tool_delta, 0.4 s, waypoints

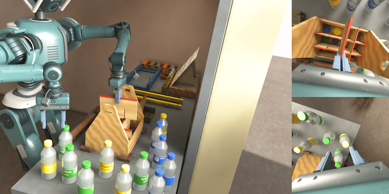R -286 531 873, 0 100 0, -96 0 -27, 56. L -71 552 1192, 9 100 -2, -25 0 -97, 3. Base. Camera 1539, 5 40 92, 99 -12 0

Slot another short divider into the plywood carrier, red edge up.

L496499563500493499497 B500500500
